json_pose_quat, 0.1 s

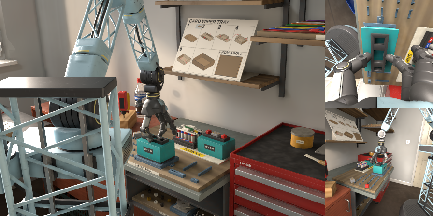R 616 -107 998, -1 0 -100, 83 -56 0, 37, tips 0 -32 175, 30 95 176, 0 28 177, -30 95 177. Base. Camera -934 -416 1633, 94 16 -31, 16 -99 -4
{"arm": {"position": [0.616, -0.107, 0.998], "rotation": [0.001, -0.882, -0.471, 0.003], "gripper": 0.037, "thumb": [0.000, -0.032, 0.175], "index": [0.030, 0.095, 0.176], "middle": [0.000, 0.028, 0.177], "ring": [-0.030, 0.095, 0.177]}, "base": [0.000, 0.000, 0.000]}

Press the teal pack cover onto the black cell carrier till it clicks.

{"arm": {"position": [0.616, -0.107, 0.999], "gripper": 0.022, "thumb": [0.000, -0.010, 0.168], "middle": [0.000, -0.004, 0.164], "ring": [-0.030, 0.095, 0.176]}}
